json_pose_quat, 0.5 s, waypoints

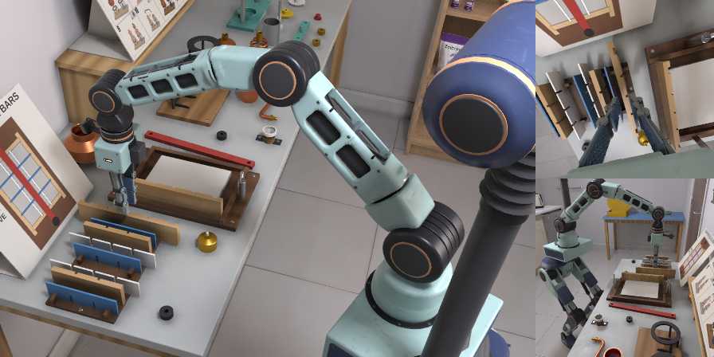R 632 124 864, 0 0 -100, 36 -93 0, 23. Base. Camera -145 747 1807, 41 -62 -67, -80 -60 6
{"arm": {"position": [0.632, 0.124, 0.864], "rotation": [0.000, -0.983, -0.182, -0.001], "gripper": 0.023}, "base": [0.000, 0.000, 0.000]}

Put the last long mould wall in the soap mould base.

{"arm": {"position": [0.633, 0.124, 0.821]}}
